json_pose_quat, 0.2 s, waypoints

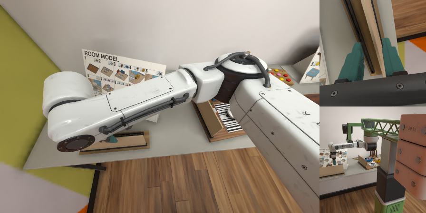R 650 351 169, 0 -1 -100, -100 4 0, 32. Base. Head -3 57. Camera 512 192 560, 54 -3 -84, -5 -100 0
{"arm": {"position": [0.650, 0.351, 0.169], "rotation": [0.002, 0.693, -0.720, 0.004], "gripper": 0.032}, "base": [0.000, 0.000, 0.000], "head": [-0.052, 1.001]}

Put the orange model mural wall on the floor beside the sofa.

{"arm": {"position": [0.645, 0.367, 0.162], "rotation": [-0.001, 0.715, -0.699, 0.001]}}
